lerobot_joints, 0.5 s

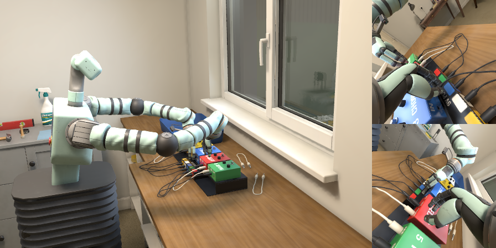R joints 81 45 -52 63 134 -91 -32, 615 -137 146, 0 0 -100, 3 100 0, 18, tips 13 24 105, 20 55 105, 5 55 105. L joints 86 34 -72 66 131 -69 -35, 578 5 86, 0 -1 -100, 4 100 -1, 6, tips 16 -31 105, 22 -49 106, 7 -50 107. Torso joints 187. Base. Camera 22 -1753 804, 28 92 -29, 95 -31 -5
{"right_j1.pos": 80.5, "right_j2.pos": 44.7, "right_j3.pos": -52.5, "right_j4.pos": 62.5, "right_j5.pos": 133.6, "right_j6.pos": -90.9, "right_j7.pos": -32.3, "right_grip.pos": 22, "right_thumb_x.pos": 12.8, "right_thumb_y.pos": 24.4, "right_thumb_z.pos": 104.6, "right_index_x.pos": 20.3, "right_index_y.pos": 54.9, "right_index_z.pos": 105.4, "right_middle_x.pos": 5.4, "right_middle_y.pos": 55.1, "right_middle_z.pos": 105.4, "left_j1.pos": 86.1, "left_j2.pos": 34.3, "left_j3.pos": -71.7, "left_j4.pos": 65.9, "left_j5.pos": 130.6, "left_j6.pos": -68.6, "left_j7.pos": -34.8, "left_grip.pos": 8, "left_thumb_x.pos": 15.5, "left_thumb_y.pos": -31.0, "left_thumb_z.pos": 104.6, "left_index_x.pos": 22.0, "left_index_y.pos": -49.0, "left_index_z.pos": 106.4, "left_middle_x.pos": 6.5, "left_middle_y.pos": -50.5, "left_middle_z.pos": 106.8, "t1.pos": 186.5, "forward.pos": 0.0, "left.pos": 0.0, "turn_left.pos": 0.0}

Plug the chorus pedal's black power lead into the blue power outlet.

{"right_j1.pos": 80.4, "right_j2.pos": 45.1, "right_j3.pos": -52.4, "right_j4.pos": 63.5, "right_j5.pos": 133.5, "right_j6.pos": -90.7, "right_j7.pos": -31.9, "right_grip.pos": 22, "right_thumb_x.pos": 13.3, "right_thumb_y.pos": 24.3, "right_thumb_z.pos": 104.5, "right_index_x.pos": 20.3, "right_index_y.pos": 54.9, "right_index_z.pos": 105.5, "right_middle_x.pos": 5.4, "right_middle_y.pos": 54.9, "right_middle_z.pos": 105.3, "left_j1.pos": 86.2, "left_j2.pos": 35.0, "left_j3.pos": -71.9, "left_j4.pos": 67.6, "left_j5.pos": 129.8, "left_j6.pos": -67.7, "left_j7.pos": -33.7, "left_grip.pos": 22, "left_thumb_x.pos": 15.0, "left_thumb_y.pos": -23.5, "left_thumb_z.pos": 104.5, "left_index_x.pos": 21.2, "left_index_y.pos": -57.1, "left_index_z.pos": 105.3, "left_middle_x.pos": 6.6, "left_middle_y.pos": -57.5, "left_middle_z.pos": 105.7, "t1.pos": 186.5, "forward.pos": 0.3, "left.pos": 0.0, "turn_left.pos": 0.0}
